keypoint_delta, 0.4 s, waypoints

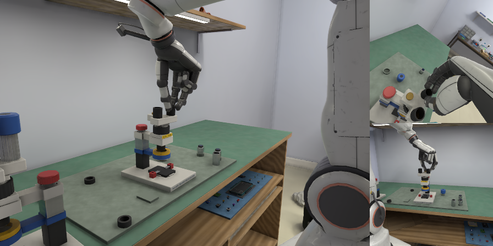R -40 111 797, -5 100 4, 56 -1 83, 16, tips 18 48 176, 35 87 178, 9 84 177, -14 61 79, -31 59 72. Base. Camera 359, 0 21 98, 100 -1 0

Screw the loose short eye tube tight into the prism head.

R500500500497500495505500503t500497500i500503500m500504500r499500500l501500500 B500500500
